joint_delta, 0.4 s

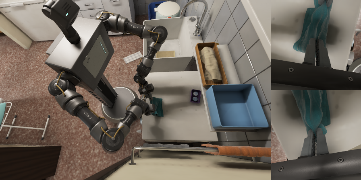R joints 83 27 -107 110 -58 -33 52, 528 -135 90, 37 16 -91, 84 36 41, 5. L joints 84 6 -120 110 -36 -52 -78, 488 -41 92, 53 -39 -75, -84 -36 -41, 4. Torso joints 847. Base. Camera 592 -356 1042, -24 33 -91, 93 34 -12

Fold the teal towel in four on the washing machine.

R473509490518515464496501 L472487486500515465494501 B500500500
